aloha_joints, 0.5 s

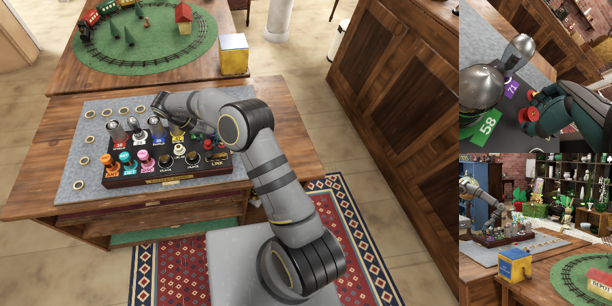R joints -16 57 25 69 135 -90 -31, 494 153 83, 0 0 -100, -18 -98 0, 33, tips 12 17 104, 18 62 106, 3 62 105. Torso joints 520. Base. Head -9 56. Camera 10 149 725, 55 -8 -83, -15 -99 0
[-0.273, 0.990, 0.430, 1.201, 2.353, -1.571, -0.549, 0.41, 0.012, 0.017, 0.104, 0.018, 0.062, 0.106, 0.003, 0.062, 0.105, 0.520, 0.000, 0.000, 0.000, -0.150, 0.980]

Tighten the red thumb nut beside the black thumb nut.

[-0.099, 0.620, 0.503, 1.890, 1.806, -0.847, -1.083, 0.41, 0.012, 0.016, 0.104, 0.018, 0.062, 0.106, 0.003, 0.062, 0.105, 0.520, 0.000, 0.000, 0.000, -0.150, 0.980]
